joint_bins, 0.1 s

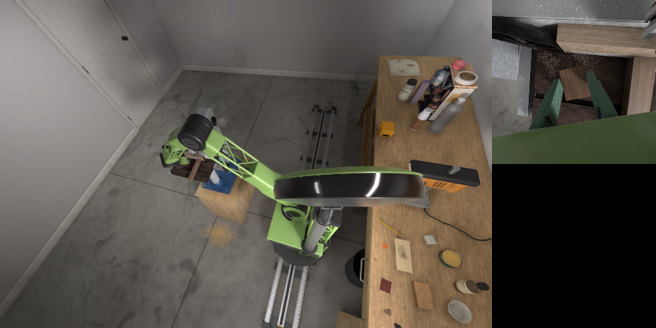R joints -1 36 103 -43 39 -75, 877 -96 1009, 16 -43 -89, -94 -34 0, 42. Torso joints 637. Base. Camera 12 447 2181, 30 -45 -84, -93 -32 -16

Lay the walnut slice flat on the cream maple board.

128 127 127 130 129 126 82 128 128 128 128
